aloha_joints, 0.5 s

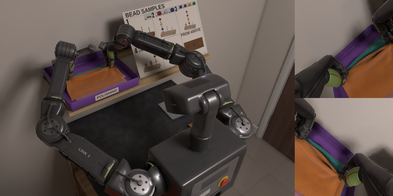R joints 112 8 -83 54 76 -80 42, 638 -11 394, 5 2 -100, 99 11 5, 0, tips 15 34 125, 23 46 124, 4 47 126, -13 47 122, -28 49 109. L joints 109 30 -77 66 -104 82 -150, 637 180 399, 5 -1 -100, -99 11 -5, 0, tips 16 -45 122, 22 -52 126, 4 -44 124, -13 -47 122, -28 -49 109. Torso joints 401. Base. Camera -353 470 1119, 62 -44 -65, -56 -82 2
[1.900, 0.516, -1.339, 1.149, -1.816, 1.439, -2.616, 0.00, 0.016, -0.045, 0.122, 0.022, -0.052, 0.126, 0.004, -0.044, 0.124, -0.013, -0.047, 0.122, -0.028, -0.049, 0.109, 1.957, 0.131, -1.454, 0.948, 1.335, -1.394, 0.735, 0.00, 0.015, 0.034, 0.125, 0.023, 0.046, 0.124, 0.004, 0.047, 0.126, -0.013, 0.047, 0.122, -0.028, 0.049, 0.109, 0.401, 0.000, 0.000, 0.000]

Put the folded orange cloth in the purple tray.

[1.892, 0.499, -1.342, 1.114, -1.820, 1.423, -2.633, 0.15, 0.015, -0.032, 0.125, 0.021, -0.062, 0.126, 0.004, -0.062, 0.126, -0.013, -0.062, 0.121, -0.028, -0.063, 0.109, 1.948, 0.106, -1.452, 0.884, 1.331, -1.377, 0.696, 0.16, 0.015, 0.033, 0.124, 0.021, 0.064, 0.126, 0.004, 0.062, 0.125, -0.013, 0.059, 0.122, -0.028, 0.063, 0.109, 0.400, 0.000, 0.000, 0.000]
